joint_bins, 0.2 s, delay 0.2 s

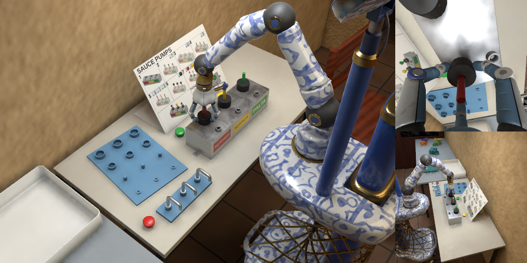R joints 2 31 19 111 -16 40 -102, 482 99 935, 1 0 -100, -62 79 -1, 49, tips 0 -32 146, 30 15 146, -28 16 146. Torso joints 579. Base. Camera -317 1070 2153, 45 -53 -72, -77 -64 -1

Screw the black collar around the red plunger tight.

110 127 107 128 143 127 202 61 128 128 128 128 128 128 128 128 128 128 128 128 128
